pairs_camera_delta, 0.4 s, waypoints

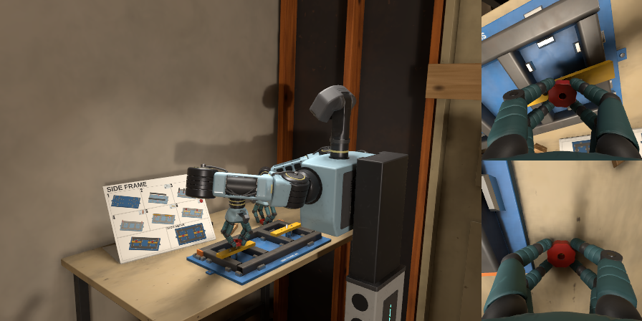R 110 281 2011, -1 98 19, -70 -15 70, 26, tips 18 -21 131, 19 21 131, -19 19 131, -19 -22 131. L -14 300 1591, -1 98 19, -91 7 -40, 20, tips 19 19 130, 19 -17 130, -19 -17 130, -19 19 130. Base. Camera 1531, 1 -98 -19

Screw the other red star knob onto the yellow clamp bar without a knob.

R: position x=+0 y=-4 z=-1 grip=-21 thumb thumb_x=+0 thumb_y=+23 thumb_z=-10 index index_x=+0 index_y=-36 index_z=-19 middle middle_x=+0 middle_y=-35 middle_z=-20 ring ring_x=+0 ring_y=+37 ring_z=-19 | L: position x=+0 y=+1 z=+0 rotation rx=-0.2 ry=+0.1 rz=-0.1 grip=-15 thumb thumb_x=-1 thumb_y=-21 thumb_z=-9 index index_x=+3 index_y=+34 index_z=-20 middle middle_x=+3 middle_y=+33 middle_z=-19 ring ring_x=+2 ring_y=-35 ring_z=-21 | base forward=+0 left=+0 turn_left=+0.0
